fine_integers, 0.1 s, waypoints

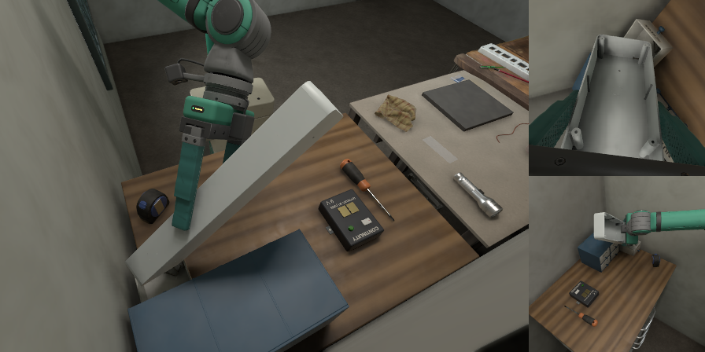R 714 -346 210, 56 -39 -73, -46 59 -67, 102. Camera 955 -360 613, -55 25 -80, 35 94 6
71431,-34616,21015,-9371,24225,-8521,10182

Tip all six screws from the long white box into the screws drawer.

71775,-34215,19400,-6887,23321,-10246,9600
